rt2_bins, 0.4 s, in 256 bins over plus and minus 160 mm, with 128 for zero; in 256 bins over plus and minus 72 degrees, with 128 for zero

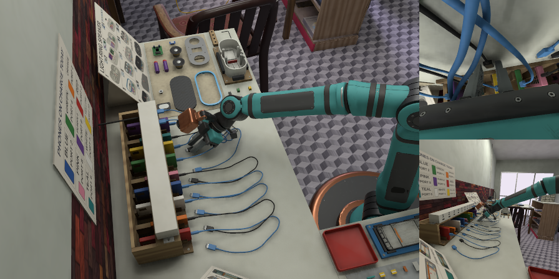R 666 -437 868, 72 -8 -69, 10 99 0, 23. Camera 889 310 1964, -21 -55 -81, -92 39 -3

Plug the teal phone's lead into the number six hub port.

0 128 128 128 128 128 128 255
